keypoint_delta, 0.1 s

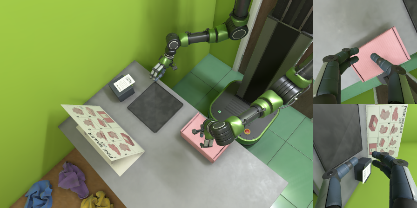R -146 1175 732, -61 41 -68, -27 -91 -31, 32, tips 0 -25 145, 12 24 146, -12 25 146. L 95 1128 340, -22 97 -11, -13 8 99, 27, tips 0 22 145, 12 -22 146, -12 -22 146. Base. Camera 1304, -10 90 43, 99 12 0

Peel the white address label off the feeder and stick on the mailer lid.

R450508546486484500491490507t500501501i500498500m500498500 L500500500501499491499501509t500497499i500503499m500503499 B500500500
